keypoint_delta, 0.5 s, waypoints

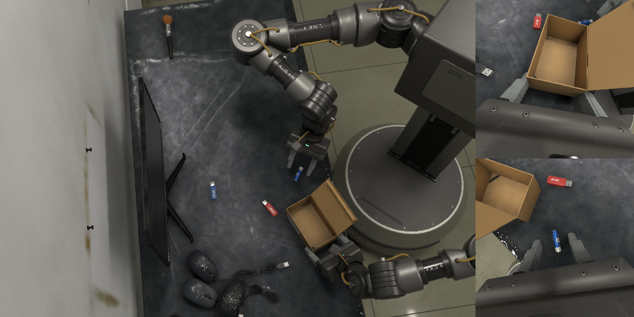R 146 1388 553, -20 89 -41, -90 0 43, 50. L 204 1426 334, -40 64 66, 86 0 52, 85. Camera 1445, -3 92 39, 100 3 0

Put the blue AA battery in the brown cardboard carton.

R499540498463500517536500483 L500500500496500498504500503
